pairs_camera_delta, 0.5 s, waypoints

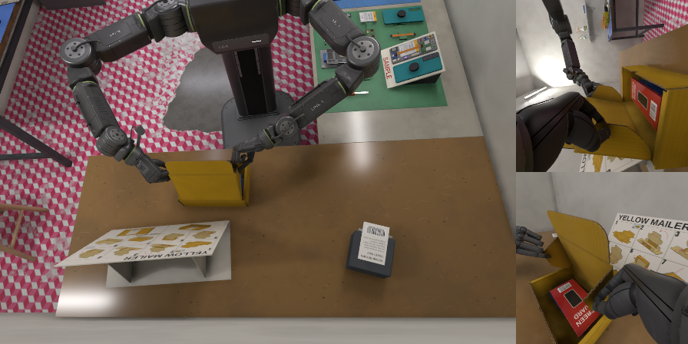R -269 -2 1043, 62 7 78, 39 84 -39, 0, tips 12 33 104, 15 42 105, 5 36 57, -9 34 51, -18 34 46. L -63 -9 1027, -30 92 25, 95 29 8, 0, tips 13 -35 101, 14 -44 102, 5 -37 55, -8 -33 50, -18 -33 45. Base. Camera 1089, -11 -37 -92

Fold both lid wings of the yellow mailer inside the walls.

R: position x=+2 y=-5 z=+11 rotation rx=+0.0 ry=+0.1 rz=+0.0 grip=+1 thumb thumb_x=+0 thumb_y=+4 thumb_z=-2 index index_x=+0 index_y=-3 index_z=-1 middle middle_x=+0 middle_y=+0 middle_z=+0 ring ring_x=+0 ring_y=+0 ring_z=+0 little little_x=+1 little_y=+0 little_z=+0 | L: position x=+0 y=-4 z=+12 rotation rx=-6.4 ry=-0.6 rz=+0.8 thumb thumb_x=+3 thumb_y=-22 thumb_z=-11 index index_x=+5 index_y=+23 index_z=-13 middle middle_x=+0 middle_y=-1 middle_z=-3 ring ring_x=+0 ring_y=-1 ring_z=-2 little little_x=+0 little_y=-1 little_z=-2 | base forward=+0 left=+0 turn_left=+0.0
